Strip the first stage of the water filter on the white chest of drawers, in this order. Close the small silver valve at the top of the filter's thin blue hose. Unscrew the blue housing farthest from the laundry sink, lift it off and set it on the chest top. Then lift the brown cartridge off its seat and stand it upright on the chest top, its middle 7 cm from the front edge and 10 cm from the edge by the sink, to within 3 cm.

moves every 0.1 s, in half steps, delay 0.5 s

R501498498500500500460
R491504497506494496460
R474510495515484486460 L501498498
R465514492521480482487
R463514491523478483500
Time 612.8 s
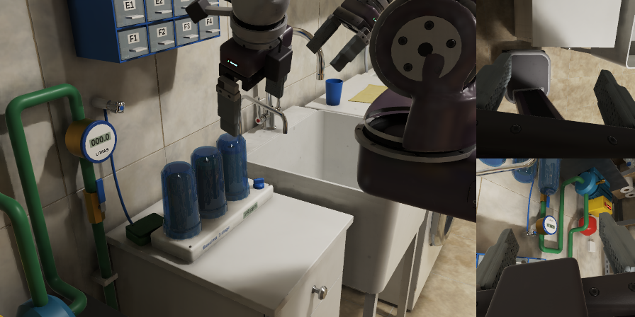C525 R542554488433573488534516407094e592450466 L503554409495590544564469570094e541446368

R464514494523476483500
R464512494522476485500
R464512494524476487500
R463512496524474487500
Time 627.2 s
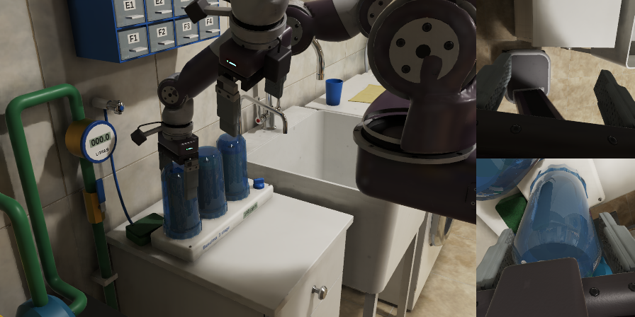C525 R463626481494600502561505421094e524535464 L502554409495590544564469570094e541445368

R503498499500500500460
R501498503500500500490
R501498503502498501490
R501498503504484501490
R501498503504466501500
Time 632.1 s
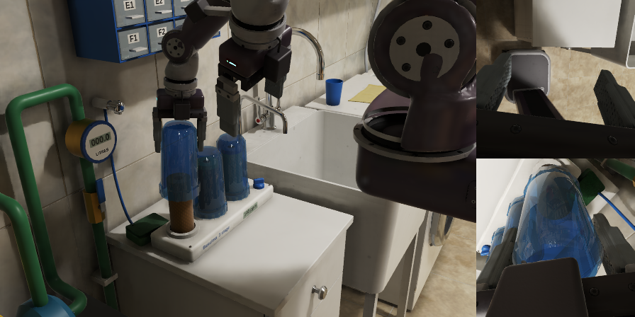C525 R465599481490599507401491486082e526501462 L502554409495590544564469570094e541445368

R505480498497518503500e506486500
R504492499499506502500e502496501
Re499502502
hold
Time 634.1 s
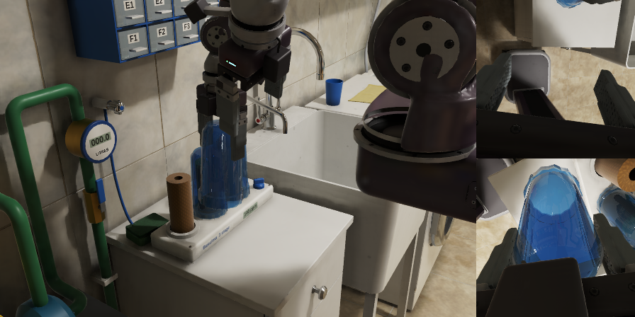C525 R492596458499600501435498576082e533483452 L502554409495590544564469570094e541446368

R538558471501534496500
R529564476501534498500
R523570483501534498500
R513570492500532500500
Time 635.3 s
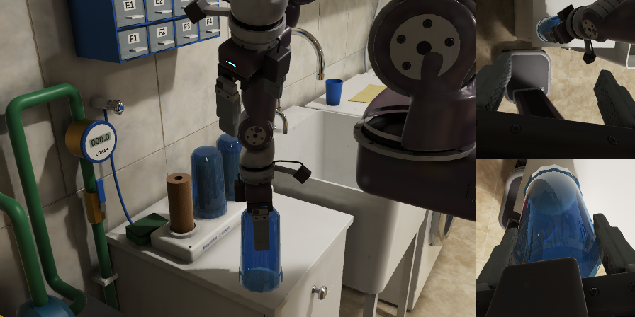C525 R508636444505600500500500600082e523511443 L502554409495590544564469570094e541446368

R504506501498500499500
hold
hold
R502490501
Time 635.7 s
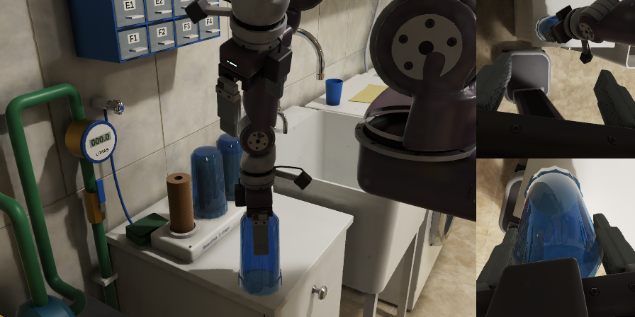C525 R508636444504600501500499600082e523511443 L502554408495590544564469570094e541446368

R503462499
R503432499499500502500
R497410503501500504500
R490404509501502509500
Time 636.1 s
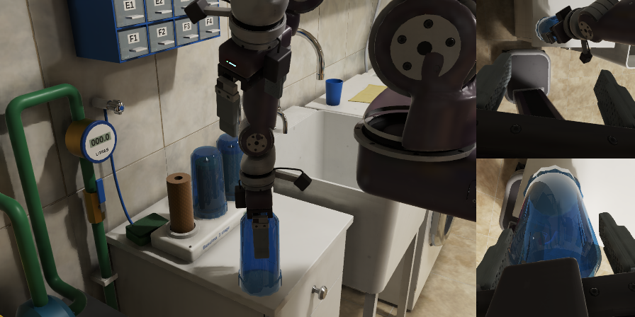C525 R508637444504600500500500600094e523512443 L502554409495590544564469570094e541446368

R471428524500508519500
R452458540500512530500
R444476546503512533500
R443480548504512535500
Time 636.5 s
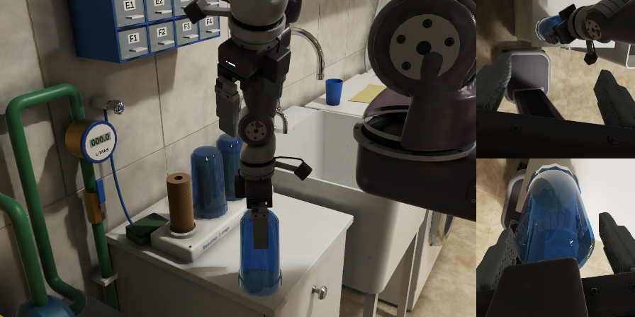C525 R508627444503600500500500600094e526500444 L502554409495590544564469570094e541446368

R443484548506512536500
R447490549509514535500
R450496546510516533500
R451500542510518533500
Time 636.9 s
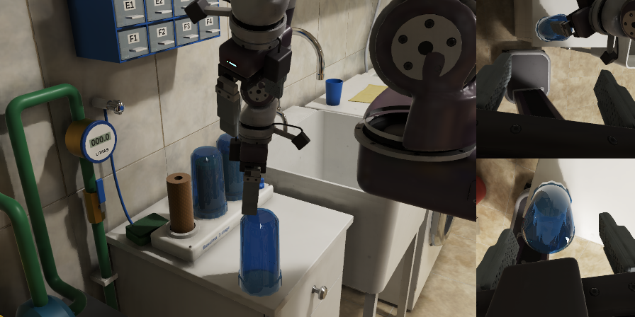C525 R500614450486599501507500600094e530490449 L502554408495590544564469570094e541446368

R453504543510520533500
R456506542511520534500
R458510540510520531500
R459510539510520531500
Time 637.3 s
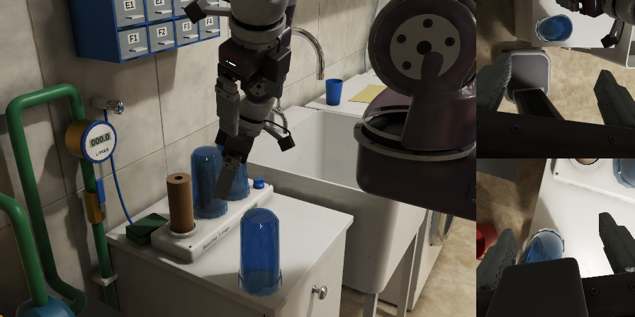C525 R487611460461592508517498599094e530493453 L502554409495590544564469570094e541446368

R462508535508520530500
R468508531508518526500
R483504517505510517500
hold
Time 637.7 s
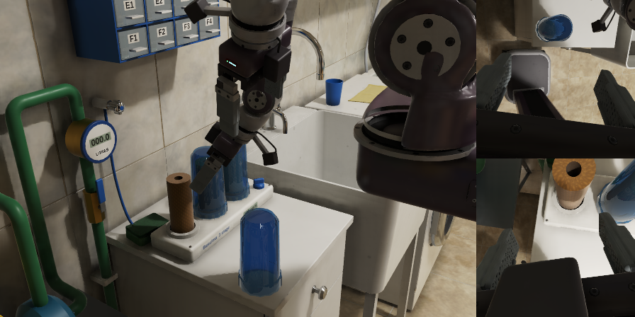C525 R476613469443579521532497595094e527502454 L502554409495590544564469570094e541446368

hold
hold
R489518507500500500481
R475538517
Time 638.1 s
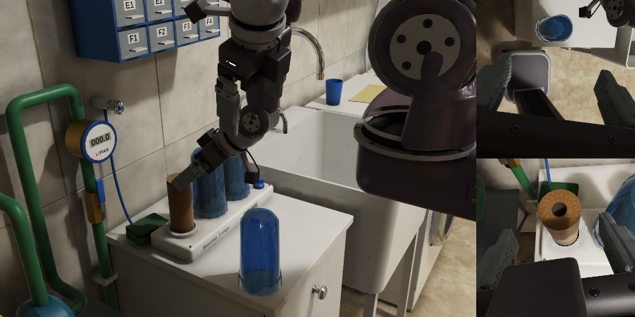C525 R468615477433566534545500590094e525511454 L502554409495590544564469570094e542446368

R469546521
R469548521
R473546518
R478538515
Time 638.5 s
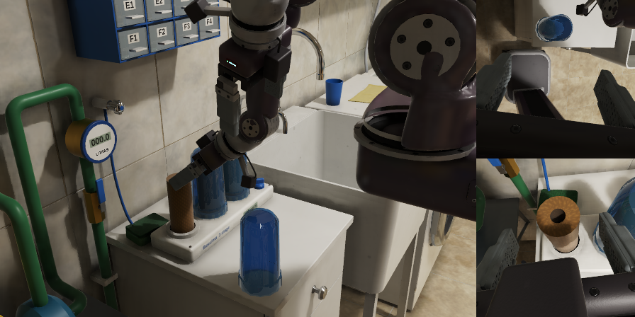C525 R467616477432564534545500589094e525513454 L502554408495590544564469570094e542446368

R488520509
R497504501
hold
hold
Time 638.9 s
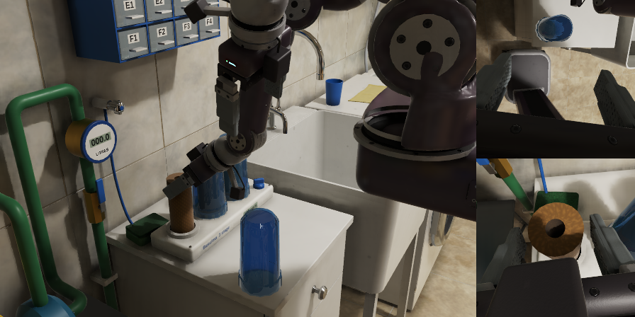C525 R460626482432565535545500589075e524526457 L502554409495590544564469570094e542446368

R502498501500500500460
R502498501500500500460
R502498501500500500460
R502498501500500500490
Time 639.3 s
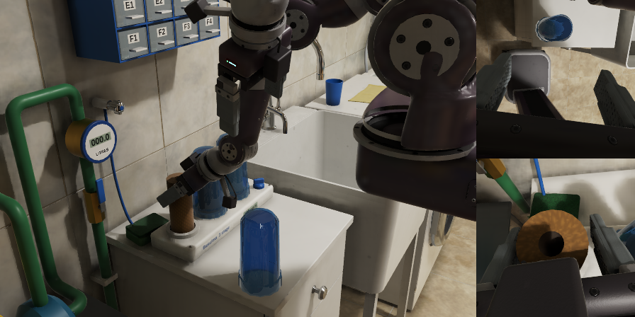C525 R457630483432565535545500589075e524530458 L502554409495590544564469570094e542446368

R503494499500500500490
R503476499500500500490
R503452499
R508438496
